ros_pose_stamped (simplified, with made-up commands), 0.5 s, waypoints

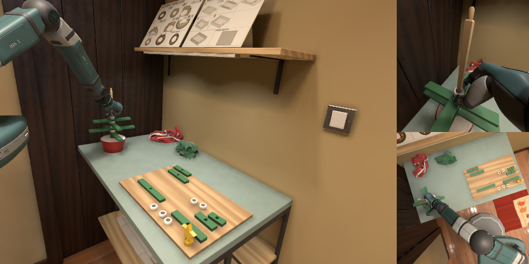R 395 597 199, -20 51 -84, 93 38 1, 11, tips 17 29 124, 15 65 125, 6 45 62. Base. Camera 413 -659 520, 35 88 -30, 93 -35 8
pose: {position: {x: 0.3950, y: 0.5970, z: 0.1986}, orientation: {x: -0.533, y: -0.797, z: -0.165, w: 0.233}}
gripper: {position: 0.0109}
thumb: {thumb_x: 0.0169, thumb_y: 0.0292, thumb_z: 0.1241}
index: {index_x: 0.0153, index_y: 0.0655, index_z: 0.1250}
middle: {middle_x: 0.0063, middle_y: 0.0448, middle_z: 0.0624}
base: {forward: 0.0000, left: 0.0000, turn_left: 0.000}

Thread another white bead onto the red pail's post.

pose: {position: {x: 0.3949, y: 0.5972, z: 0.1966}, orientation: {x: -0.533, y: -0.797, z: -0.163, w: 0.233}}
gripper: {position: 0.0177}
thumb: {thumb_x: 0.0170, thumb_y: 0.0236, thumb_z: 0.1244}
index: {index_x: 0.0151, index_y: 0.0713, index_z: 0.1254}
middle: {middle_x: 0.0062, middle_y: 0.0443, middle_z: 0.0632}
